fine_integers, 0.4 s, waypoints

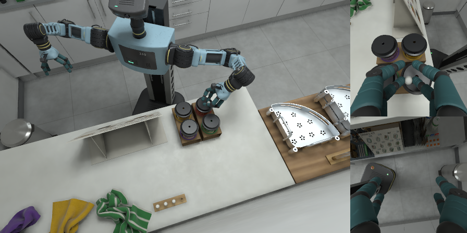R 286 -403 184, 24 12 -96, 42 -91 -1, 103, tips 19 -60 131, 19 60 132, -19 60 131, -19 -60 131. L 257 411 187, 31 -56 -77, -88 -47 -2, 12, tips 19 14 131, 19 -14 131, -19 -14 131, -19 14 131. Base. Camera 764 413 1087, -39 -13 -91, -29 96 -2
28614,-40303,18422,-29763,-6516,-4116,10338,1866,-5992,13134,1857,5967,13150,-1857,6018,13088,-1857,-5953,13112,25733,41075,18723,22931,-13783,8412,1197,1866,1389,13119,1857,-1428,13096,-1857,-1422,13089,-1857,1445,13133,0,0,0

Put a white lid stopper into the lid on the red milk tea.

28598,-40313,18409,-29761,-6515,-4115,10380,1864,-6011,13129,1857,5996,13143,-1857,5995,13092,-1857,-5930,13125,23282,40916,17947,22017,-14662,8043,1146,1865,1399,13123,1857,-1377,13109,-1857,-1271,13112,-1857,1276,13034,-3,3,-2
